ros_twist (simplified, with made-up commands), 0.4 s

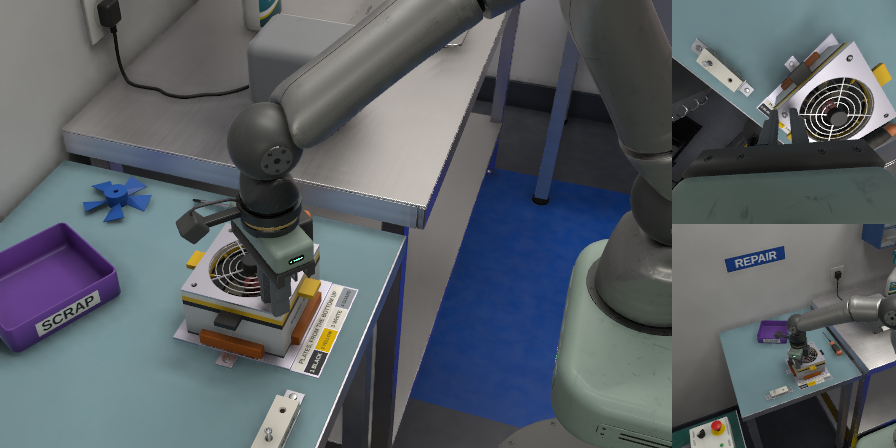R 475 275 894, 0 0 -100, 77 -64 0, 16. Base. Camera 191 894 1586, 24 -72 -65, -95 -32 0

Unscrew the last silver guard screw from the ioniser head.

twist: {linear: {x: 0.000, y: 0.000, z: 0.000}, angular: {x: 0.00, y: 0.00, z: -2.08}}
gripper: {position: 0.016}
cmd_vel: {linear: {x: 0.000, y: 0.000}, angular: {z: 0.000}}
